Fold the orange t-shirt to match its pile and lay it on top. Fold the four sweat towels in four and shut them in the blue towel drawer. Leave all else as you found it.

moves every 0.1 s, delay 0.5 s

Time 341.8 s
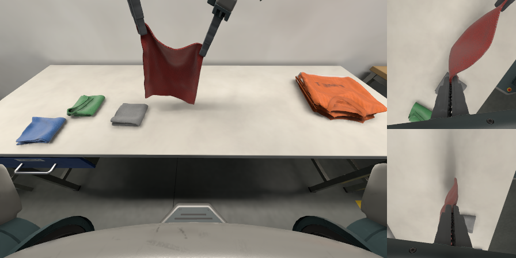C552 R508553378467594506485501401003e596497320 L456539381500600506558504419003e400493315 E500552

R506493499500495489500 L495506496499520500500
R505492498500495489500 L495506495498520500500
R505493498500495489500 L495507495498519501500
R505493498499495490500 L495506495498518501500e498506502
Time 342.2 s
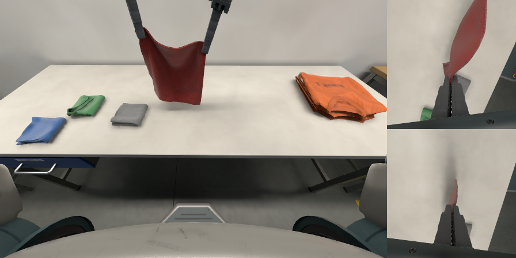C552 R510552378478597503491501400003e589495321 L454542380500600503541503409003e398496316 E500552

R504493499499496491500 L495505496499517501500
R503494499499496492500 L496504496499514501500
R503495499500497494500 L498502497499511500500
R502497498500498496500 L499501498499507500500
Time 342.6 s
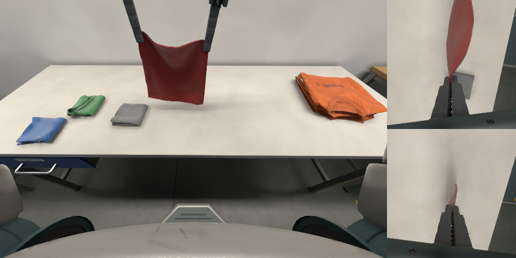C552 R511550378489599502496501400003e582491320 L453544379501600502520501402003e396499317 E500552

R502498499 L500501499500504500500
hold
hold
hold
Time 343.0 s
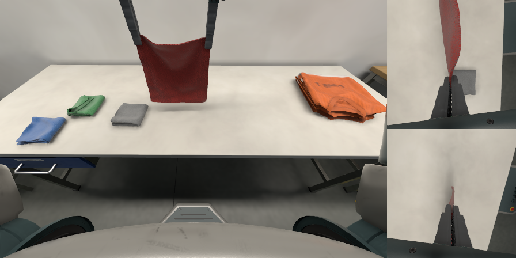C552 R512548378498600500500500400003e576490321 L451546378500600500504500400003e395500317 E500552

hold
hold
L502499498
hold
